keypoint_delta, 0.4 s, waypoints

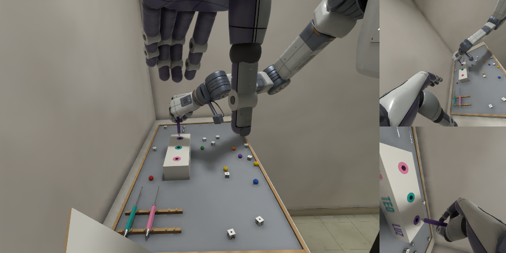R -62 261 685, -23 70 67, -96 -6 -26, 0, tips 16 35 125, 16 57 125, 6 44 66, -10 42 59, -22 40 53. L 16 45 198, -11 97 23, 39 26 -88, 96, tips 15 12 123, 21 -106 124, 4 -106 125, -13 -107 122, -28 -104 102. Base. Camera 408, -3 39 92, 100 7 0

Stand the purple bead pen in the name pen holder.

R499512495498492508507493510t500505499i500495498m500500500r500501499l500500500 L500500500 B500500500
